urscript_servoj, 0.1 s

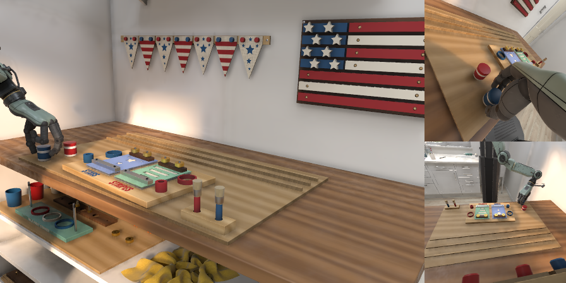R joints -83 25 55 -32 -98 120, 254 473 45, 0 0 -100, 81 -59 0, 50, tips 19 22 148, 31 91 150, 8 91 150, -13 48 80. Torso joints 811. Base. Camera 192 -825 380, 45 86 -24, 89 -45 2
servoj([-1.4506, 0.4297, 0.9641, -0.5580, -1.7152, 2.0879])
rq_move(145)
set_thumb([0.019, 0.022, 0.148])
set_index([0.031, 0.091, 0.150])
set_middle([0.008, 0.091, 0.150])
set_ring([-0.013, 0.048, 0.080])
set_torso([0.811])
set_base([0.000, 0.000, 0.0000])

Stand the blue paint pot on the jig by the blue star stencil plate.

servoj([-1.4508, 0.4301, 0.9603, -0.5577, -1.7117, 2.0901])
rq_move(150)
set_thumb([0.019, 0.021, 0.148])
set_index([0.031, 0.090, 0.150])
set_middle([0.008, 0.090, 0.150])
